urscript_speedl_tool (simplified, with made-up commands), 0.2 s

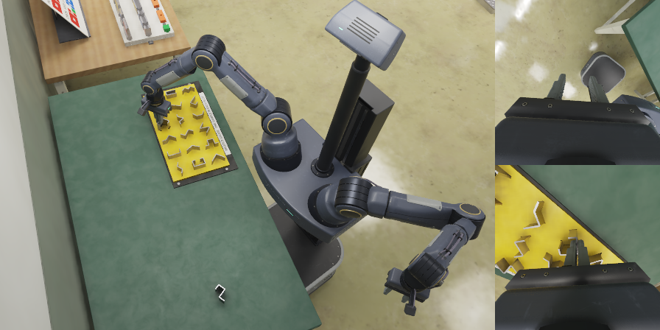R -285 1406 1117, 1 100 0, -92 0 39, 2. L 520 1259 368, 0 100 0, -91 0 41, 45. Base. Camera 1457, 5 84 54, 100 -6 0

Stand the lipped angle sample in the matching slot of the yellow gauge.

right: speedl(in_tool([-0.003, 0.000, 0.013, 0.00, 0.00, 0.00]), a=5)
right: rq_move(255)
left: speedl(in_tool([0.000, 0.000, 0.000, 0.00, 0.00, 0.00]), a=5)
left: rq_move(150)
set_base([0.000, 0.000, 0.00])
